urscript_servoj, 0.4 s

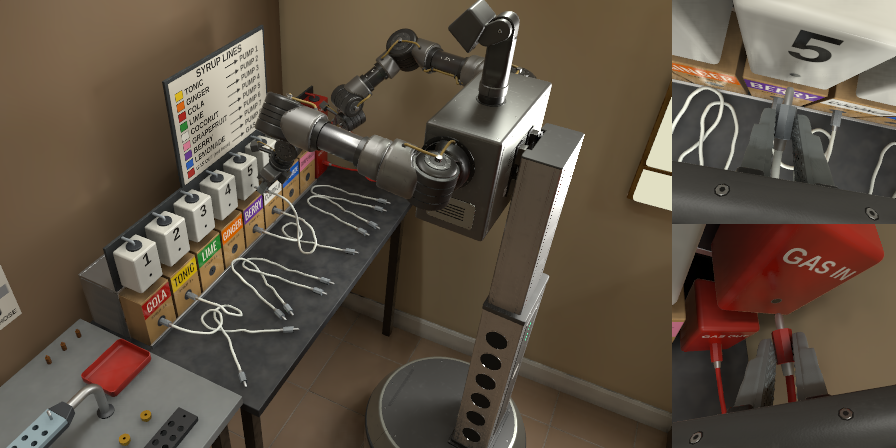R joints 93 17 -130 82 -70 -46 -37, 693 -336 229, 64 -52 -56, 6 -69 72, 17. L joints 100 8 -126 87 -53 -17 -6, 657 114 232, 49 4 -87, 8 -100 0, 17. Torso joints 858. Camera -325 1288 1295, 41 -67 -62, -85 -53 1
servoj([1.6170, 0.2902, -2.2772, 1.4227, -1.2187, -0.7955, -0.6508]) # right
rq_move(217) # right
servoj([1.7490, 0.1325, -2.2015, 1.5105, -0.9167, -0.2971, -0.1061]) # left
rq_move(216) # left
set_torso([0.858])

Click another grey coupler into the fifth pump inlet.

servoj([1.6090, 0.2936, -2.2687, 1.4041, -1.2032, -0.8016, -0.6732]) # right
rq_move(255) # right
servoj([1.7474, 0.1310, -2.2025, 1.4965, -0.9126, -0.2903, -0.1135]) # left
rq_move(255) # left
